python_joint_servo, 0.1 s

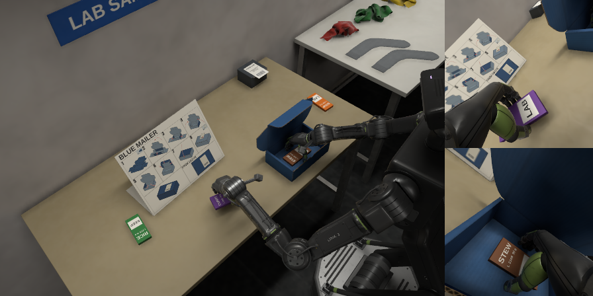R joints 41 12 -57 98 7 -93 64, 500 -18 868, 0 1 -100, 99 -12 0, 81, tips 15 -1 124, 21 95 125, 4 95 125, -12 95 121, -28 96 107. L joints 37 48 -19 84 62 -73 -16, 559 367 933, 0 0 -100, -91 41 0, 53, tips 16 -13 125, 21 -80 125, 4 -81 125, -12 -81 122, -27 -77 109. Torso joints 456. Base. Camera -39 952 2186, 47 -45 -76, -75 -66 -7
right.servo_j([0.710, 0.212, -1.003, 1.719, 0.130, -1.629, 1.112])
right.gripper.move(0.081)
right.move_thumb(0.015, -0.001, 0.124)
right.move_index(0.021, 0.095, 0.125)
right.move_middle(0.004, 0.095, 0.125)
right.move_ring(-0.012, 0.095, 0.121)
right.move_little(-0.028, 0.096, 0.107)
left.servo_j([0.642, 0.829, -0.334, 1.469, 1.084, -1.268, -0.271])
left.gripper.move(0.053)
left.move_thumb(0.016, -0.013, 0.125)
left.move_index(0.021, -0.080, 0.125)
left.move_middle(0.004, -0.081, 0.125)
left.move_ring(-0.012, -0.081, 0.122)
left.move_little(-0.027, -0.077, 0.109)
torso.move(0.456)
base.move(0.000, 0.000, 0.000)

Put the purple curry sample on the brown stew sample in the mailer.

right.move_index(0.021, 0.096, 0.125)
right.move_ring(-0.012, 0.096, 0.121)
right.move_little(-0.027, 0.096, 0.107)
left.servo_j([0.626, 0.826, -0.339, 1.533, 1.051, -1.278, -0.194])
left.gripper.move(0.038)
left.move_thumb(0.016, -0.034, 0.122)
left.move_index(0.021, -0.069, 0.124)
left.move_middle(0.004, -0.074, 0.124)
left.move_ring(-0.013, -0.077, 0.121)
